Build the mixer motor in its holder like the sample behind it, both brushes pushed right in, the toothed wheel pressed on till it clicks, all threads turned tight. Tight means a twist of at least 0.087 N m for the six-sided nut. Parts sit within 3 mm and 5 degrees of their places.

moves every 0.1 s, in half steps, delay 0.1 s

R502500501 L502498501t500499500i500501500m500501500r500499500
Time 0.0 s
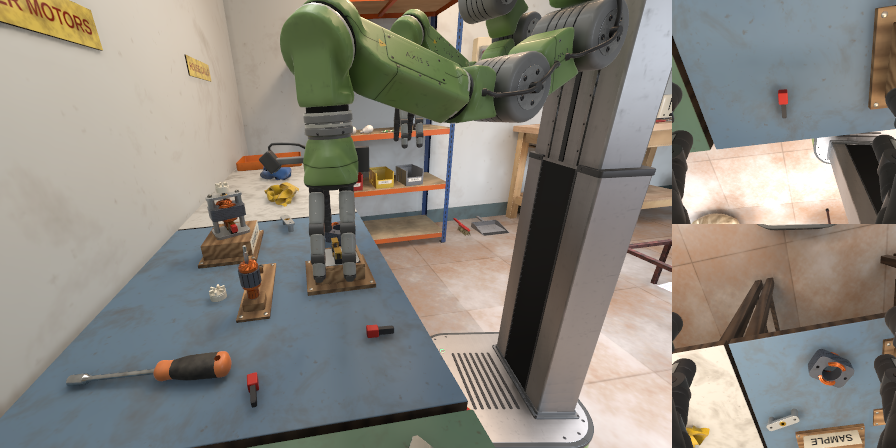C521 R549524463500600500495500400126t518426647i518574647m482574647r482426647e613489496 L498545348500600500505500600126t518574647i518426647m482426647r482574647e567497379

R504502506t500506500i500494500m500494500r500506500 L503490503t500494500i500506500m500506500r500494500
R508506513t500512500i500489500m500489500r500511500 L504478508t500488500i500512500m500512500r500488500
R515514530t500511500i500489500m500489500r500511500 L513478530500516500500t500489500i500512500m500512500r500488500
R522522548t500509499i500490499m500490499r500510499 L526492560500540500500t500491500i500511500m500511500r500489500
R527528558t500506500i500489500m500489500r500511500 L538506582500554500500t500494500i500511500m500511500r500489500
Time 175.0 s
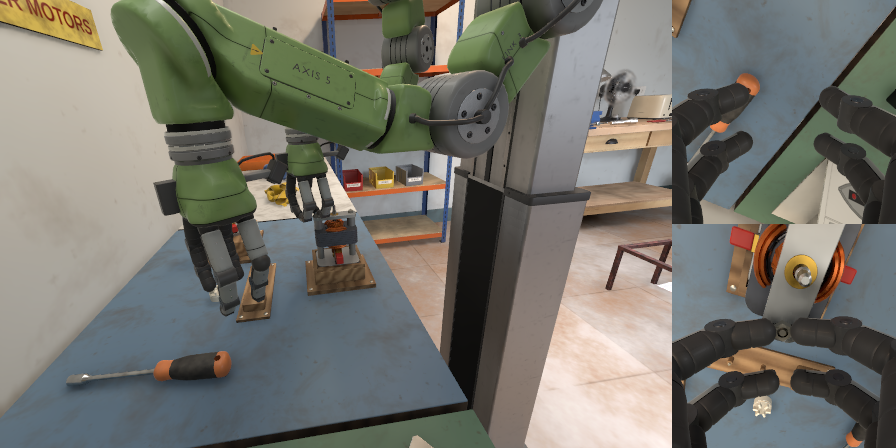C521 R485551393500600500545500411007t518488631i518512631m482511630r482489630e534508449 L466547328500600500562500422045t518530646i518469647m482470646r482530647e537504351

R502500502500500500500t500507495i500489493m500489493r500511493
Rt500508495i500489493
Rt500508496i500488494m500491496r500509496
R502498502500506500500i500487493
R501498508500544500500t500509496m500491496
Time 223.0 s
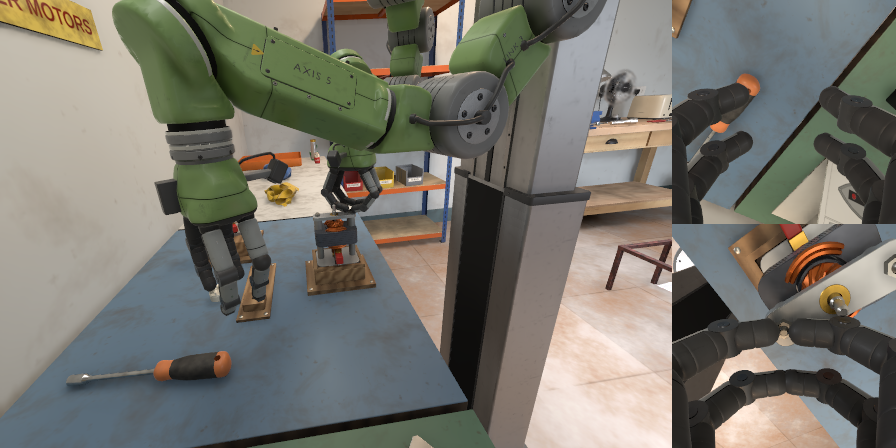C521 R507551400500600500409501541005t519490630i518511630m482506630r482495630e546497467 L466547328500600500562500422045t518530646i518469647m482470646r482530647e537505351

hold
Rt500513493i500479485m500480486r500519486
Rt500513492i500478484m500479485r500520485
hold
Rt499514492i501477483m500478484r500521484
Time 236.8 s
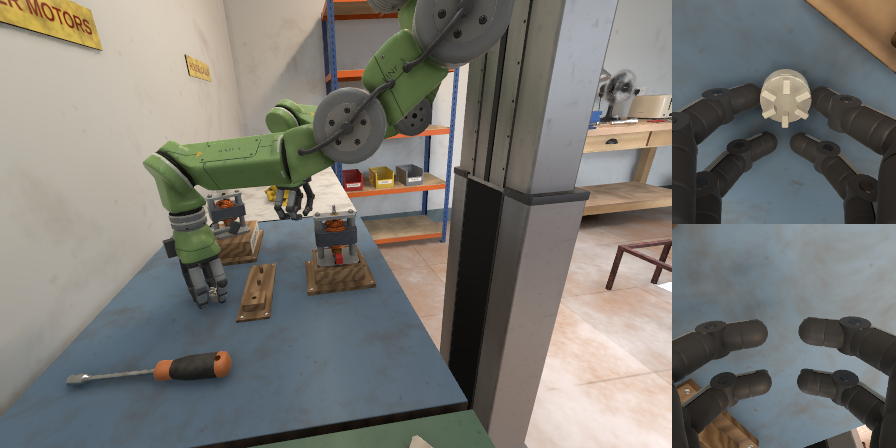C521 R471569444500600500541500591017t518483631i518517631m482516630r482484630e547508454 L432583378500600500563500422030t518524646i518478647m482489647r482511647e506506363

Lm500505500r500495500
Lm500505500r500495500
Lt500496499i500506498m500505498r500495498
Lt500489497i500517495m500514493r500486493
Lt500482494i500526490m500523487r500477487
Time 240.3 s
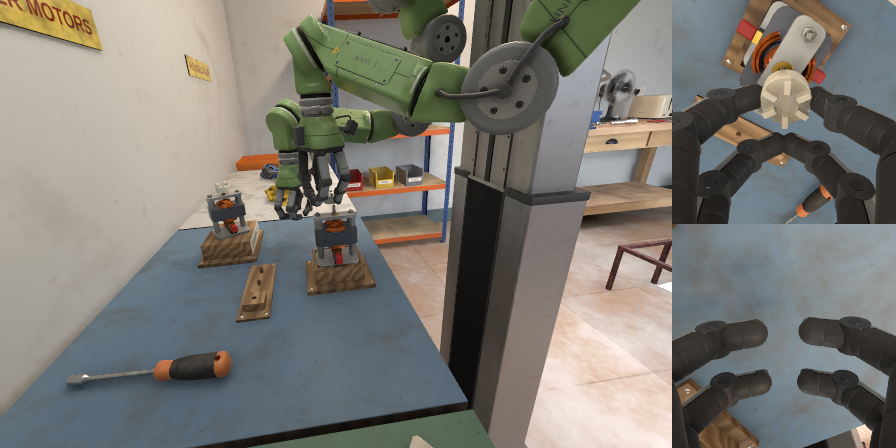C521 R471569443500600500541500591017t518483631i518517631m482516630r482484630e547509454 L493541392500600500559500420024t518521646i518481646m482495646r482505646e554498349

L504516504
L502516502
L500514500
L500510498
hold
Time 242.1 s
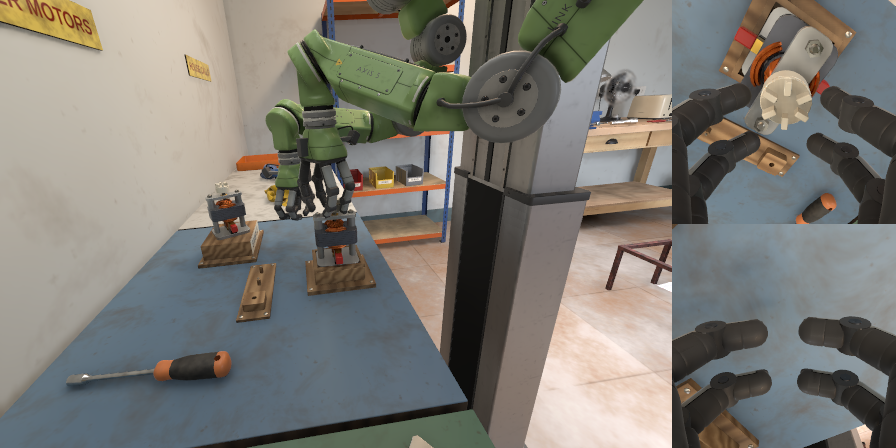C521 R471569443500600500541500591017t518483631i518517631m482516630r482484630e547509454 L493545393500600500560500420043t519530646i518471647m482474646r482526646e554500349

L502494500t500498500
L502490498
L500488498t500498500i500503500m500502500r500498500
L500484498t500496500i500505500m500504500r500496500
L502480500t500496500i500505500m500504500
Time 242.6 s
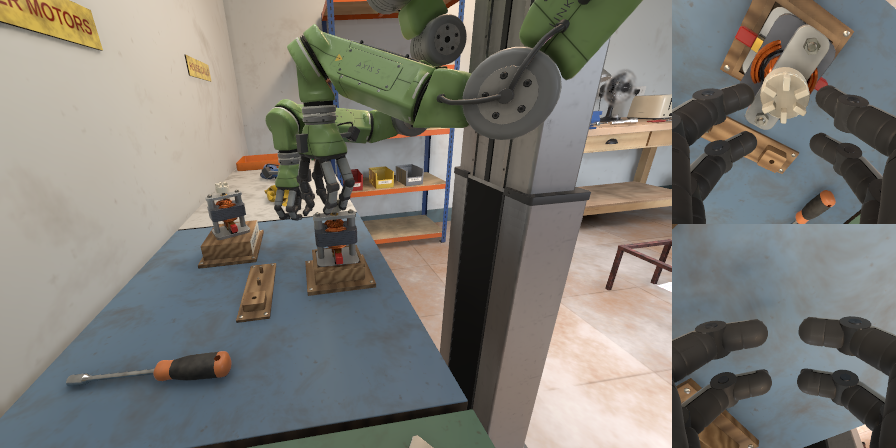C521 R471569443500600500541500591017t518483631i518517631m482516630r482484630e547509454 L493543393500600500560500420036t518526646i518474647m482474646r482526646e554499349

L502480500t500496500i500505500m500504500r500496500
L502482500t500496500i500505500m500504500r500496500
L502488500t500496500i500505500m500504500r500496500
L502492500t500496500i500505500m500504500r500496500
L502498500t500496500i500505500m500504500r500496500
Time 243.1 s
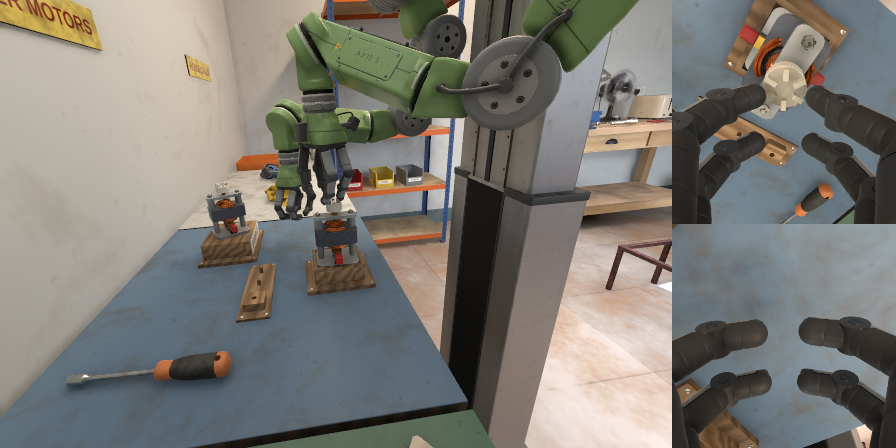C521 R471569443500600500541500591017t518483631i518517631m482516630r482484630e547509454 L494539393500600500560500420023t518520646i518482647m482480646r482520646e554497349

L500502500t500496500i500505500m500504500r500496500
L500504500t500496500i500505500m500504500r500496500
L502506498t500496500i500505500m500504500r500496500
L502508498t500496500i500505500m500504500r500496500
L502512498t500496500i500505500m500504500r500496500
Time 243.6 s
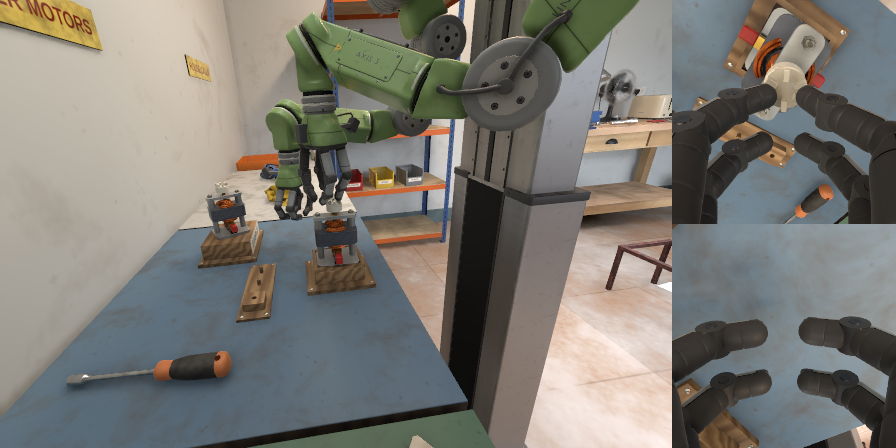C521 R471569443500600500541500591017t518483631i518517631m482516630r482484630e547509454 L493539393500600500560500420010t518514646i518488646m482486646r482514646e554497349

L502516498t500496500i500505500m500504500r500496500
L502522498t500496500m500504500r500496500
R500500498 L502524496t500498501i500503501m500504500r500496500
L502524496t500504501m500504500r500496500
L500526498t500504502m500505500r500496500
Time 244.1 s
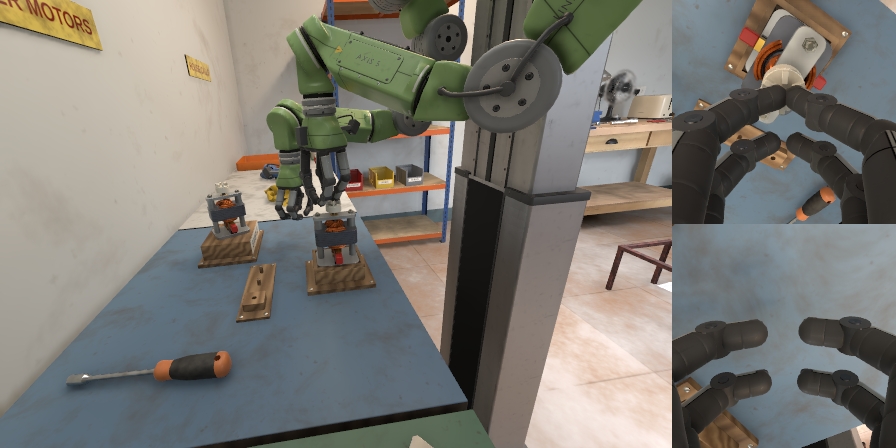C521 R472569443500600500541500591017t518483631i518517631m482516630r482484630e547509454 L494540393500600501560501420000t519507644i518495645m482491646r482509646e554498350

L500526498i500501501r500496500
Lt500500501i500503499m500505498r500495498
Lt500493498i500512494m500514492r500486492
Lt500487495i500521488m500523486r500477486
Lt500487495i500522487m500523486r500477486
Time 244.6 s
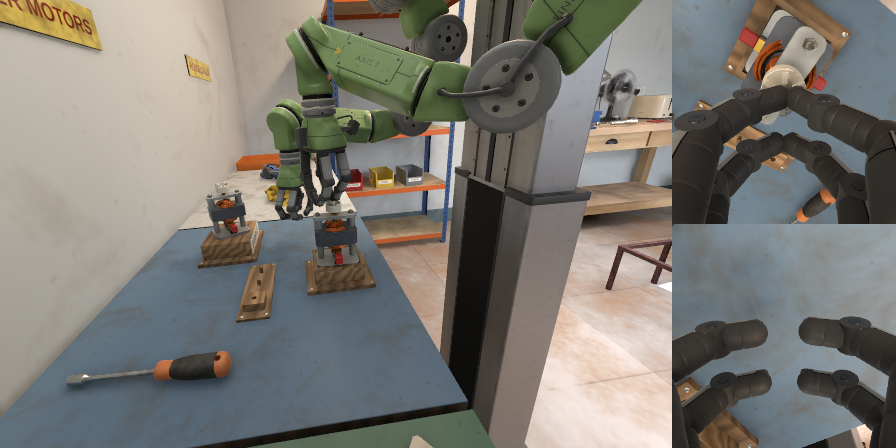C521 R471569443500600500541500591017t518483631i518517631m482516630r482484630e547509454 L494541393501600501560500420000t519507643i518497645m482495645r482505645e554498350

Rt500497500i500503500m500503500r500497500 L500520500
Rt500492500i500508500m500509500r500492500 L500508500r500478487
Rt500489500i500511500m500511500r500489500 L500492498i500521488
L502464484t499497499i500510494m500510494r500490494
L504442462t499514502i500487501m500488500r500512500
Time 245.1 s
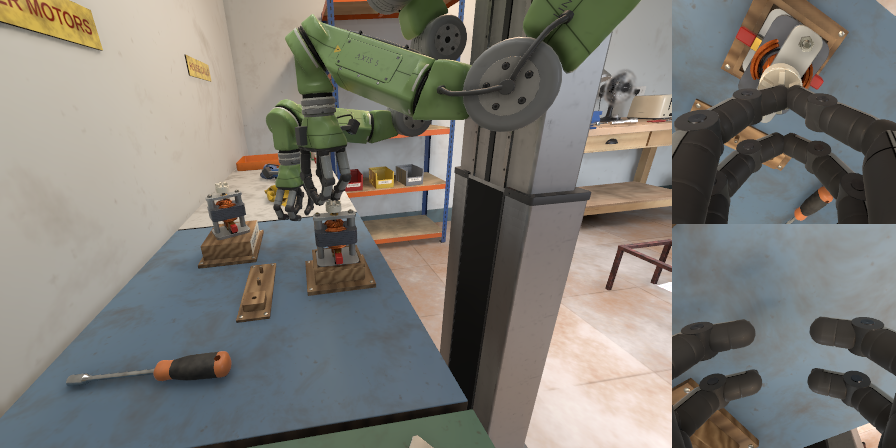C521 R471569443500600500541500591037t518473631i518526631m482526631r482474630e547509454 L494538391501600500560500420000t519507644i518497645m482495645r482505645e554496349

L509454430t500526503i500471502m500473502r500527502
L513480407t500525502i500470502m500472502r500528502
L512494399
Re500498500 L509498404t500505500r500509500e543510514
L507500430
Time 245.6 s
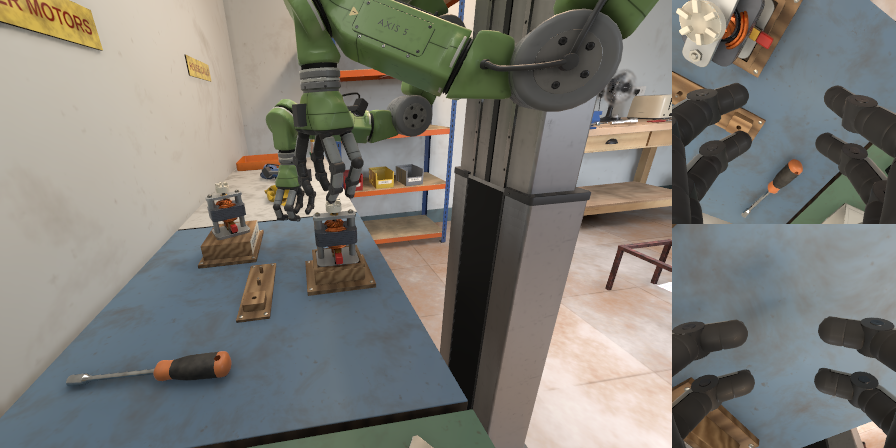C521 R471569443500600500541500591040t518472631i518528631m482527631r482472630e547509454 L496531369500600501560501420052t518534646i518467646m482467647r482534647e566493349

L504500456
L502500480
hold
hold
hold
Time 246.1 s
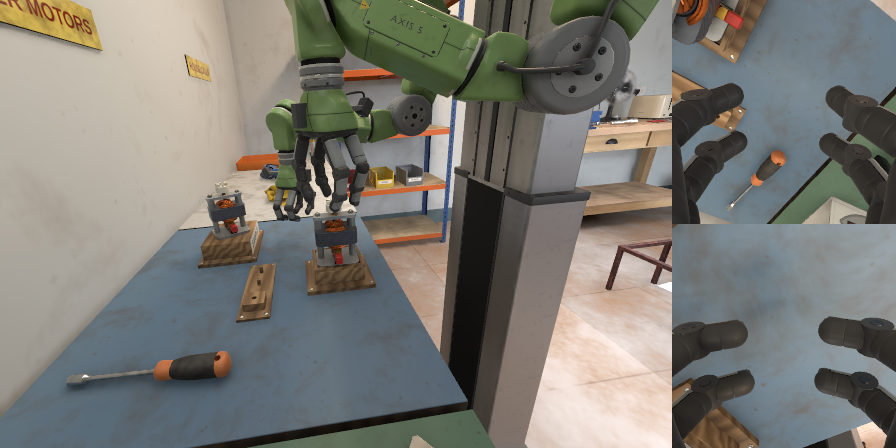C521 R471569443500600500541500591040t518472631i518528631m482527631r482472630e547509454 L496531363500600500560500420053t518534647i518466646m482466647r482534647e568494351

hold
hold
hold
hold
hold
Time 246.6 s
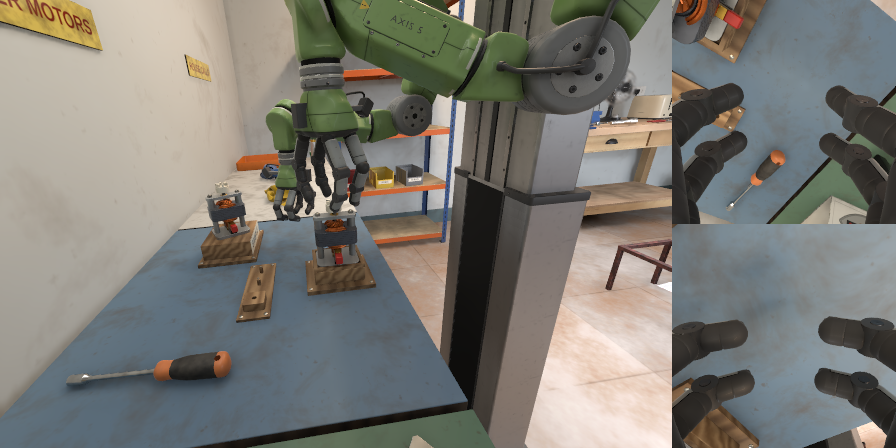C521 R471569443500600500541500591040t518472631i518528631m482527631r482472630e547509454 L496531363500600500560500420053t518534647i518466646m482466647r482534647e568494351

hold
hold
hold
hold
hold
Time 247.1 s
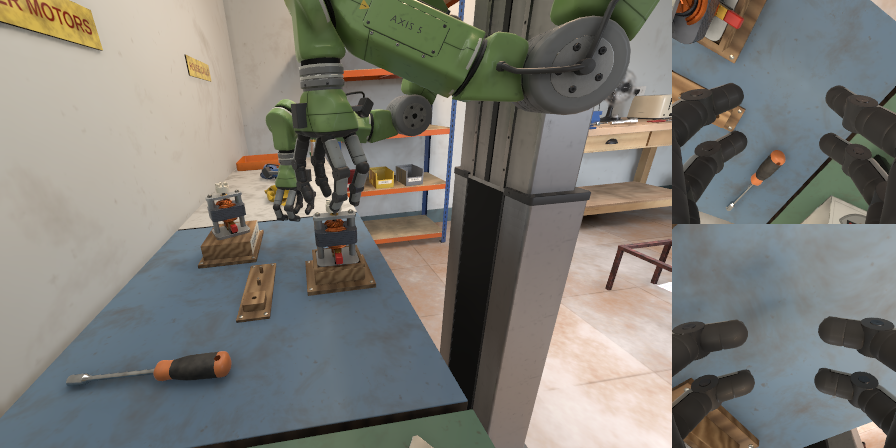C521 R471569443500600500541500591040t518472631i518528631m482527631r482472630e547509454 L496531363500600500560500420053t518534647i518466646m482466647r482534647e568494351

done
